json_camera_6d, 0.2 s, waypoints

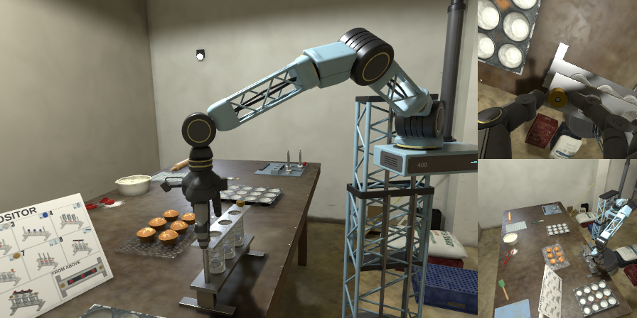R -89 198 812, 3 98 20, -2 -20 98, 35, tips 0 -30 175, 30 122 159, 0 28 178, -30 122 159. Base. Camera 566, -3 -98 -20
{"arm": {"position": [-0.089, 0.198, 0.812], "rotation": [-0.999, 0.033, -0.012, -0.018, -0.202, 0.979], "gripper": 0.035, "thumb": [0.000, -0.030, 0.175], "index": [0.030, 0.122, 0.159], "middle": [0.000, 0.028, 0.178], "ring": [-0.030, 0.122, 0.159]}, "base": [0.000, 0.000, 0.000]}

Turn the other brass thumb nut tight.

{"arm": {"position": [-0.090, 0.199, 0.812], "rotation": [-0.916, 0.107, -0.386, -0.399, -0.173, 0.900], "gripper": 0.035, "thumb": [0.000, -0.031, 0.175], "index": [0.030, 0.124, 0.157], "middle": [0.000, 0.028, 0.178], "ring": [-0.030, 0.124, 0.157]}, "base": [0.000, 0.000, 0.000]}
